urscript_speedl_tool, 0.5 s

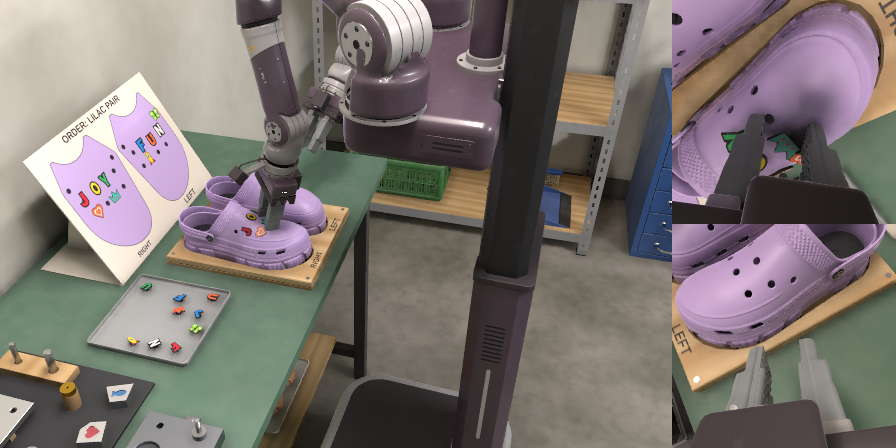R -74 763 1375, -47 70 -53, -79 -7 61, 24. L -145 795 1135, -22 97 10, 39 18 -90, 31. Base. Camera 903, -1 58 81, 100 1 0

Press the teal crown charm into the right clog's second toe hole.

speedl(in_tool([0.000, 0.000, 0.000, 0.00, 0.00, 0.00]), a=5) # right
rq_move(190) # right
speedl(in_tool([-0.003, -0.001, -0.021, 0.00, 0.00, -0.46]), a=5) # left
rq_move(172) # left
set_base([0.000, 0.000, 0.000])
